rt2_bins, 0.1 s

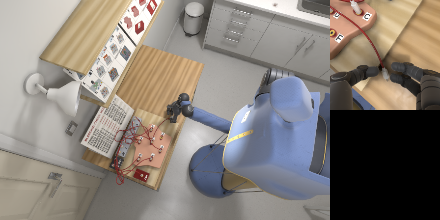R 574 -124 847, 26 30 -92, 50 -85 -13, 26, tips 0 -25 159, 15 23 160, -15 23 160. Base. Camera 389 439 2438, 14 -35 -93, -93 -37 0

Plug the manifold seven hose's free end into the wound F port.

0 129 128 126 128 128 128 212 128 128 128 128 128 128 128 128 128 128 128 128
